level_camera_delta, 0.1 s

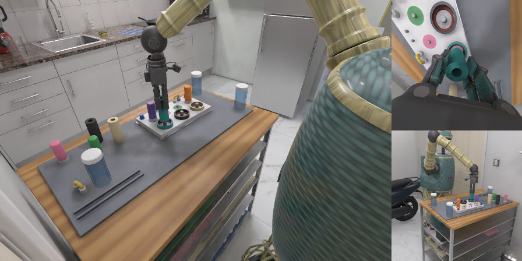R -140 401 730, 0 100 0, 14 0 -99, 38. Base. Camera 546, -1 60 80, 100 2 0

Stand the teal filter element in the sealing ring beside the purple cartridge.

R500506500500500500493 B500500500
